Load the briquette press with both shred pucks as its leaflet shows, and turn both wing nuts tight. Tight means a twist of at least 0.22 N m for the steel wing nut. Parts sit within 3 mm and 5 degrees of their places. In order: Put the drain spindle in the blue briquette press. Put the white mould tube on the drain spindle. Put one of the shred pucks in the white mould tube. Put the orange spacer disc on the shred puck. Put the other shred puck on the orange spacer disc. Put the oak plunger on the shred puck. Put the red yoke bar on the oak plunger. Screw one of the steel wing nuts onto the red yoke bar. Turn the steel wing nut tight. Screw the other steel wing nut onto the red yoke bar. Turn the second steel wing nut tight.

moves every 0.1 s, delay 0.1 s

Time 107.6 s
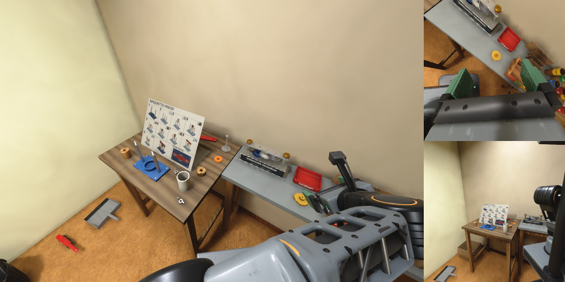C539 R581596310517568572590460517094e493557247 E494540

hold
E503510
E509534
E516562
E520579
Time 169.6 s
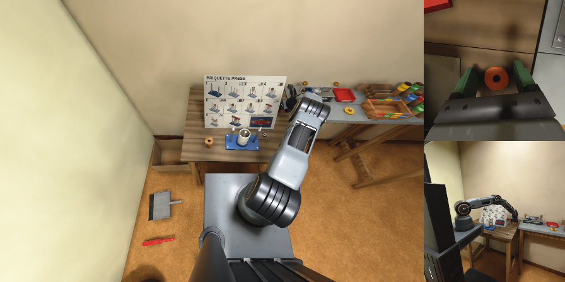C562 R614690416487584552597500524070e582602330 E500562

hold
hold
hold
hold
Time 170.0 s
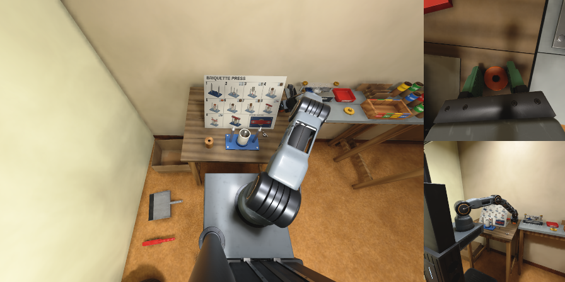C562 R614690416488584552597500524047e582602330 E500562

hold
R500500500500500500492
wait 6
R501483497
R502465492
R504456483
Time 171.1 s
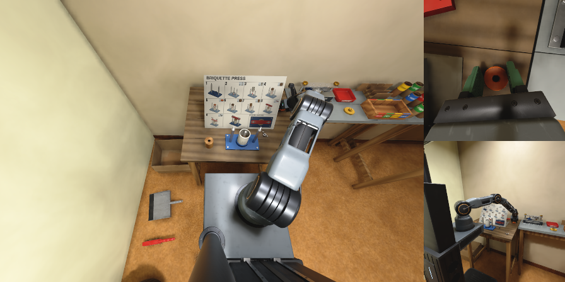C562 R614685415488584552597499524046e582599329 E500562

R505455476
R505454472
R501455470
R492458469499499501500
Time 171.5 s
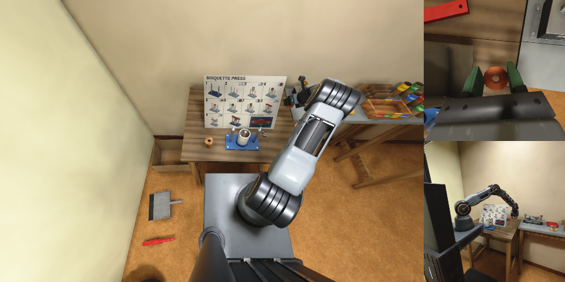C562 R616666405488584553597499523046e582579322 E500562

R482462469
R472468469499498500500
R463475471
R457481473500498500500
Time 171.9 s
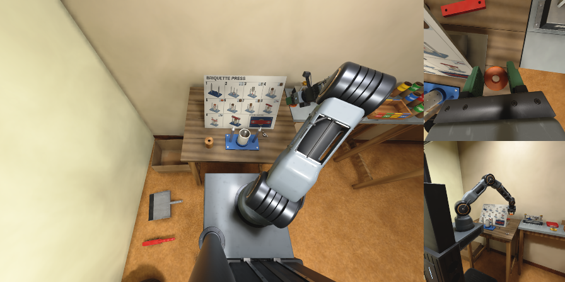C562 R606650391487584552597500525046e575559311 E500562

R454484474500497500500
R453488473
R452491473499498501500
R452494473499497501500
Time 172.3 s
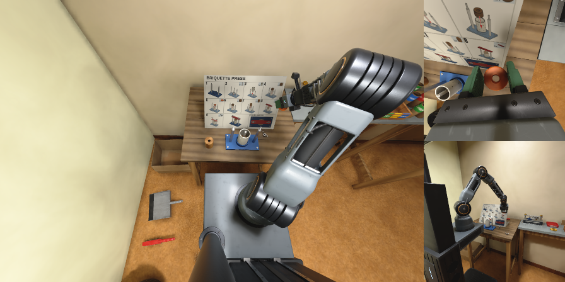C562 R586644379486584552596499528046e564546300 E500562

R452498473
R452501473500498500500
R452504473500497500500
R453506473
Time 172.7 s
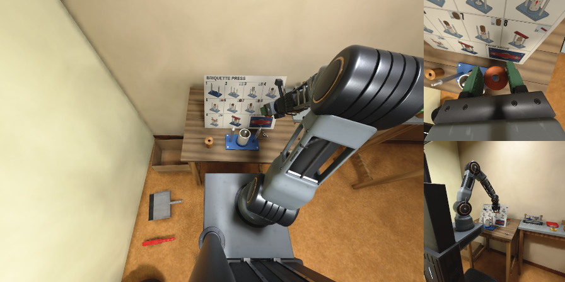C562 R565643368484584551595499531046e553539290 E500562

R455508474499498501500
R460512477
R467517482500498500500
R479520488500498500500
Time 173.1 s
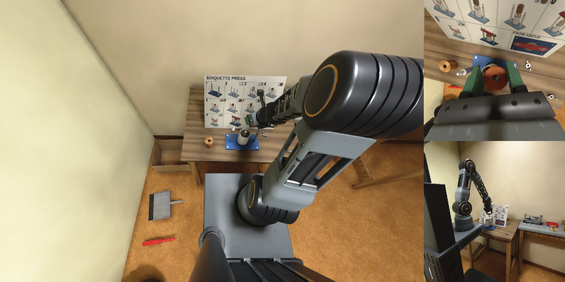C562 R546647357482584551594500533046e546536284 E500562

R491520494
R498517498
R500513499
R500507499
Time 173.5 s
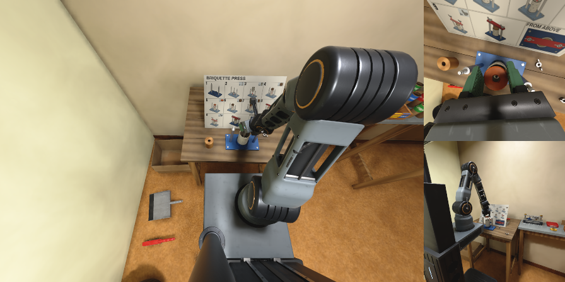C562 R542655355481584551594500534046e546538290 E500562

hold
R500500500499500500500
hold
hold
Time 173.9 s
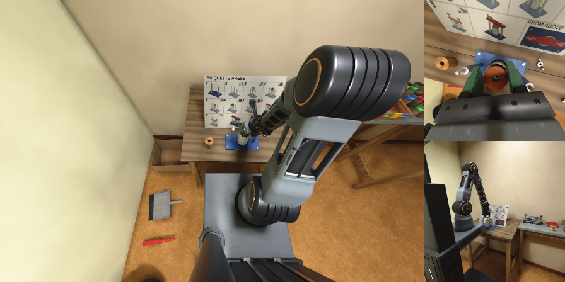C562 R542657355481585550594500534046e546539292 E500562

hold
R500503500
R501506500501500500500
R501507501
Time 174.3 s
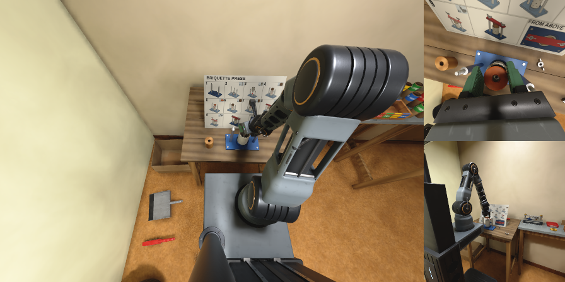C562 R542657355481585550594500534046e546539293 E500562

R500508500
R500509500
R500509500
R500509500
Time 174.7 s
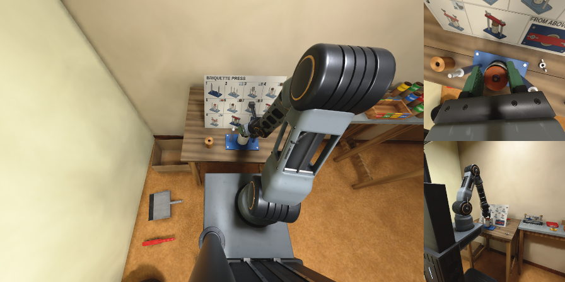C562 R543661355482584551594500534046e547541297 E500562

R500508500
R500505500
hold
hold
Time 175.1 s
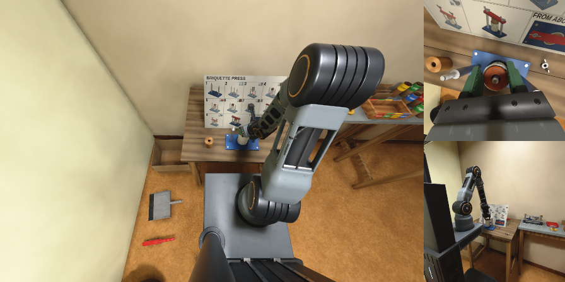C562 R543664355482584551594500534046e547542301 E500562

R500500500500500500513
hold
hold
hold
hold
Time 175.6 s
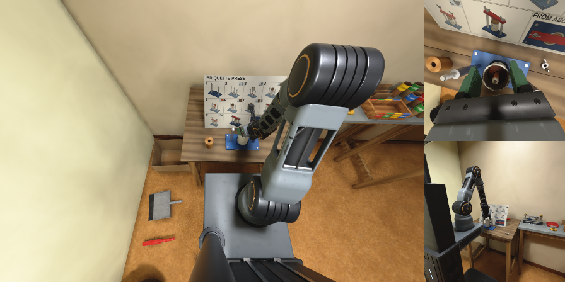C562 R543664355482584551594500534059e547543301 E500562

hold
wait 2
R500487501500500500511
R499475503500499500500
R497475506499496500500
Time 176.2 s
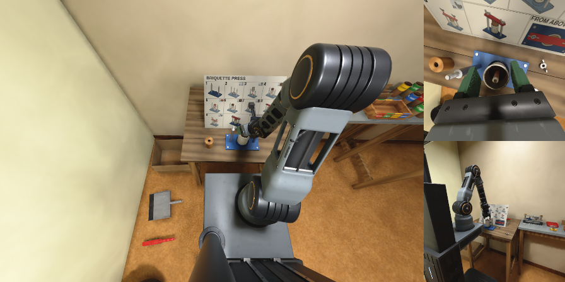C562 R542660355481584551594500535059e547541298 E500562

R496480511499493500500
R496482514499492500500
R495482514499491500500
R493479516500490499500
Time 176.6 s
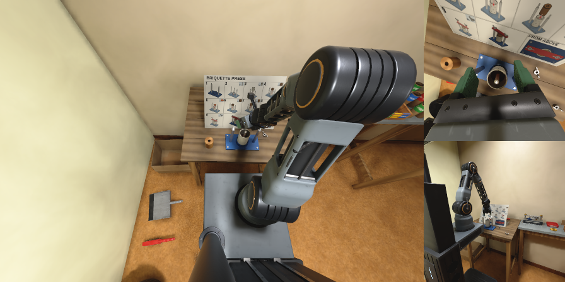C562 R541651360476585547590500544070e546538291 E500562

R492475519500488500500
R491470522499485500500
R491467524499483500500
R490466525500483501500
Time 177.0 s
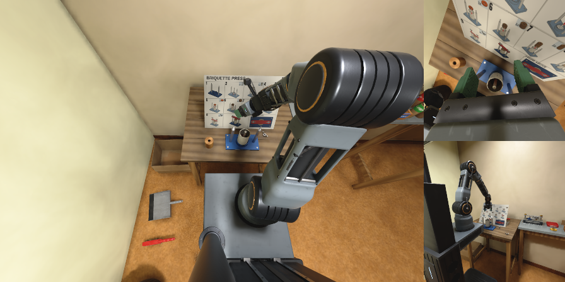C562 R537639369468586541579500562070e545537288 E500562

R490466525500483501500
R490466525501483501500
R490467524502484502500
R491472521501486502500
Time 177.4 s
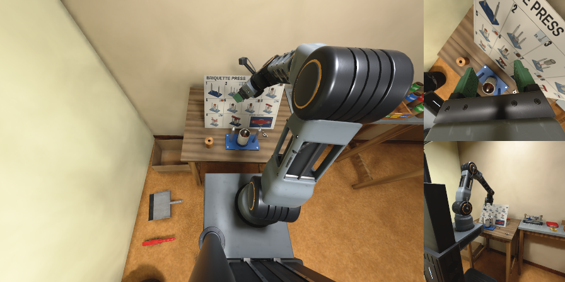C562 R533624379458585531560500580070e545538291 E500562

R493478517501489502500
R496487510501494502500
R499496503501498501500
hold
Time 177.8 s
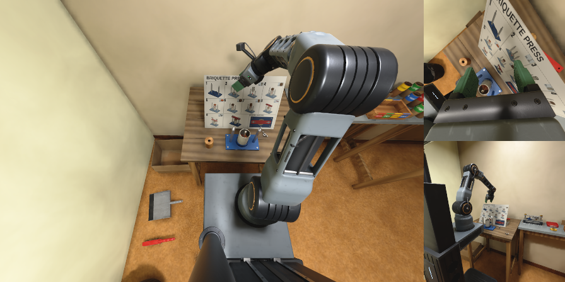C562 R530616385452584526549501587070e545540295 E500562

hold
hold
B508500500
B521500500
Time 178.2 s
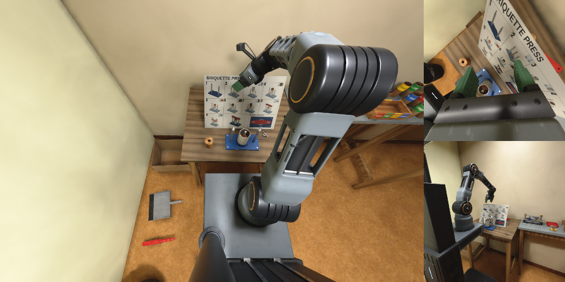C562 R530616385452584527549500587070e545540295 E500562

B535500500
R500501503 B547500499
B555500499
B557500499
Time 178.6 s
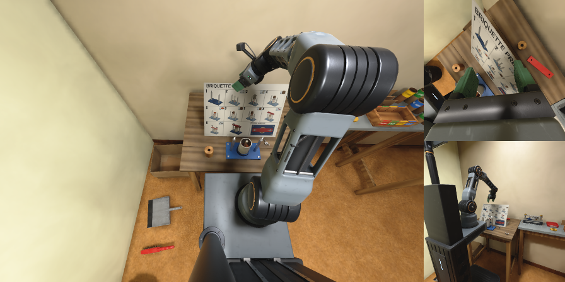C562 R530615385452584527549500587070e545540292 E500562

B556500500
B551500500
B542500500
B529500500
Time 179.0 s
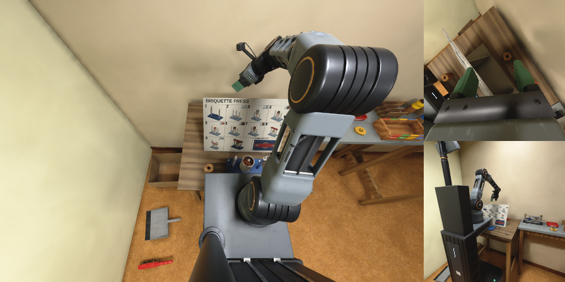C562 R530616385452584526549500587070e545540292 E500562

B514500500
hold
hold
hold
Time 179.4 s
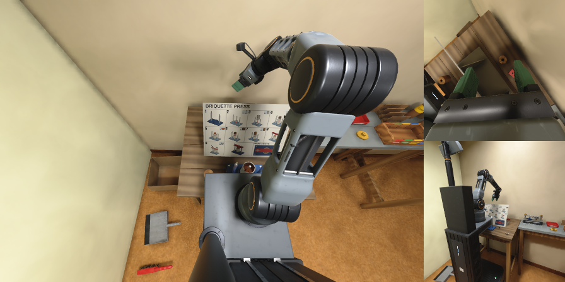C562 R530616385452584527549500587070e545540295 E500562

hold
hold
R499515502500494499500
R497531505499489498500
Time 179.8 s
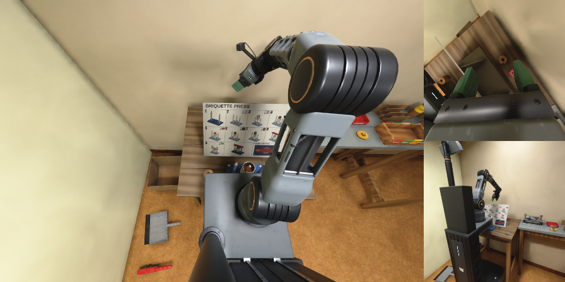C562 R530616386452584526548500588070e545540295 E500562

R496542507499485498500
R496545506500483498500
R496546506500483499500
R496547507500483500500
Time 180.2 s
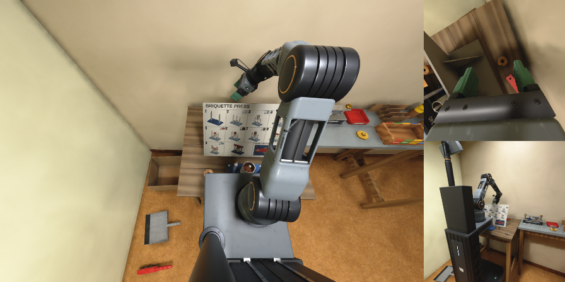C562 R529635388450585514526500597070e546547308 E500562

R496547507500483500500
R497546507500483501500
R497546507500482502500
R497545506500483502500
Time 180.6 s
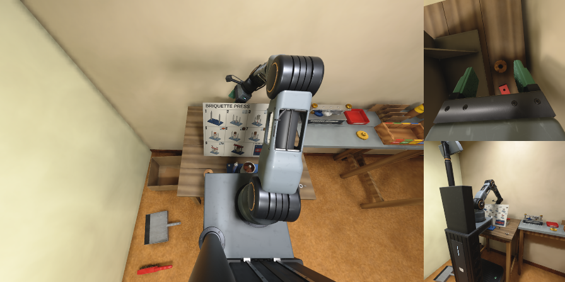C562 R527656391447585499499501600070e547560323 E500562

R497541505500487502500
R497534504500490501500
R499525502501494501500
R500517501
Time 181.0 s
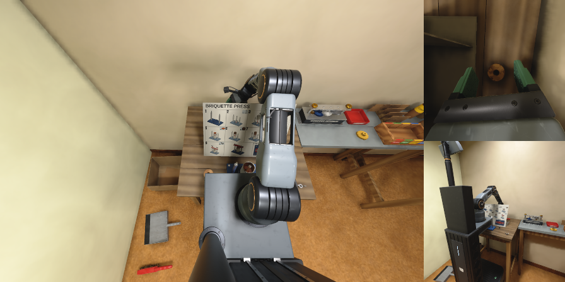C562 R526673393446583488479501598070e547576333 E500562

R501509500
hold
hold
hold
hold
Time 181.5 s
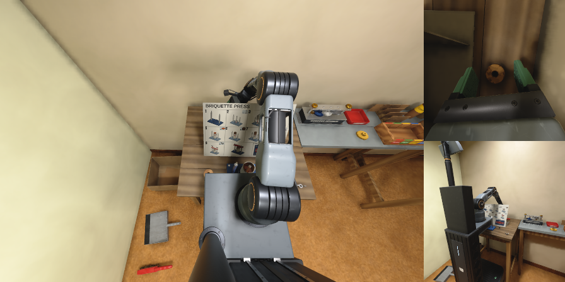C562 R526676394446583489479500598070e547580335 E500562

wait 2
R499512498
R499524496499500499500
R499525496
R500518499
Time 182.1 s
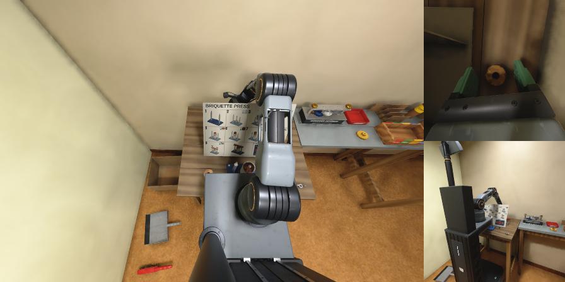C562 R525682393446583488479501598070e547583336 E500562

R500509500
R500503500
hold
hold
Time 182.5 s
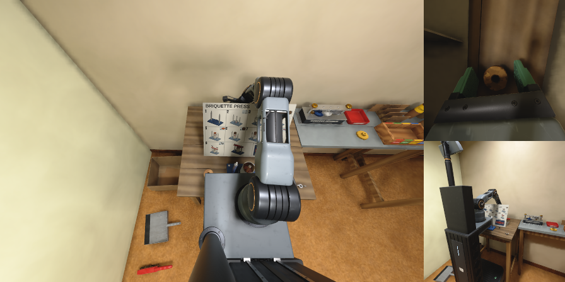C562 R525687392446584488479501598070e547586337 E500562

R500500500500500500469
hold
hold
hold
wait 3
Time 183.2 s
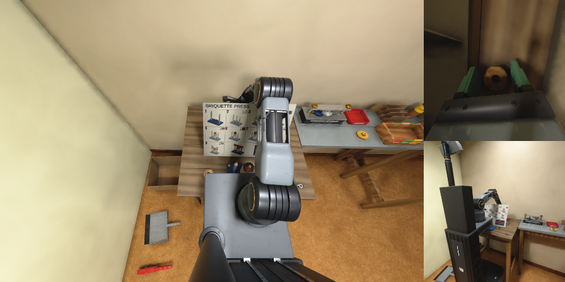C562 R525687392446584488479501598054e547586337 E500562

hold
hold
hold
R500500500500500500490
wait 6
R500482498500501500500
R501464496500502500500
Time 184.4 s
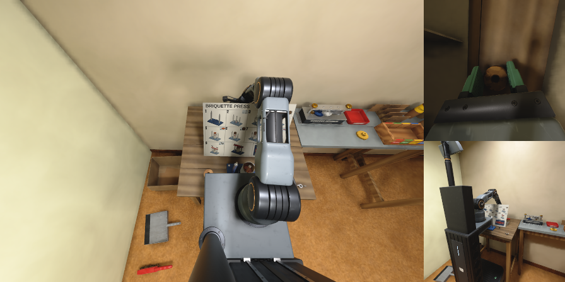C562 R525687392446584488479501598046e547586337 E500562

R502453492500503500500
R503450488500505500500
R504448487500505499500
R504447486500505500500
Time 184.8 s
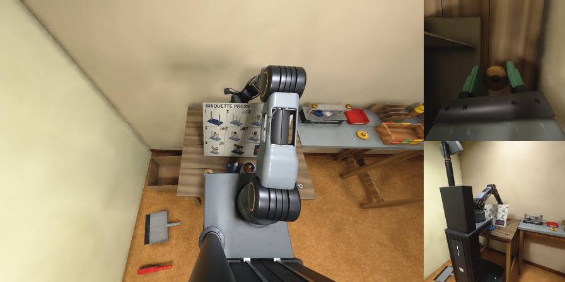C562 R526668389446584492485500599046e547570330 E500562

R503447486499505500500
R503448487499505500500
R503448487500506500500
R503448486500506500500
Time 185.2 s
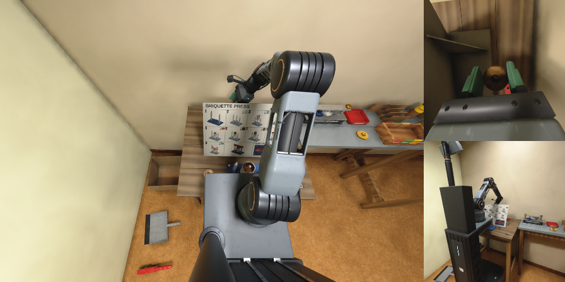C562 R528645383446584496493500600046e547554316 E500562

R503447486499505500500
R503448486499505501500
R504449484500507501500
R505453479500509500500
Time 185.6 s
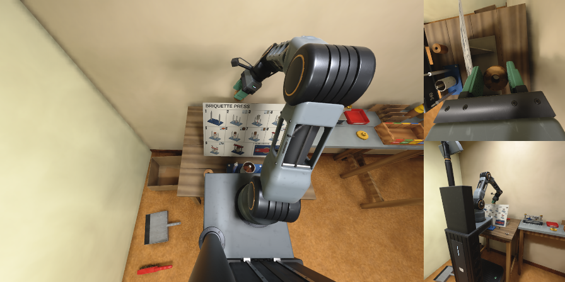C562 R529621377446584501502500600046e546543301 E500562

R507469469500512500500
R509489462500515500500
R510512462500515500500
R509532465499513500500
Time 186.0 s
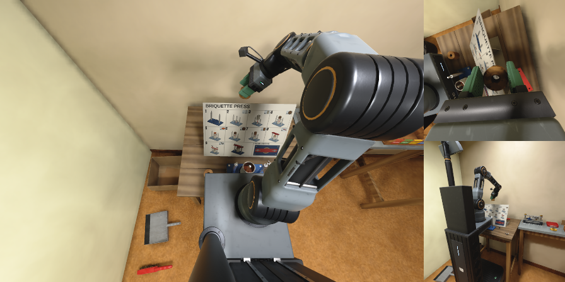C562 R532608364447584511520500598046e545535280 E500562

R508542470499512500500
R507544474500511500500
R506539478500508500500
R505531482500507500500
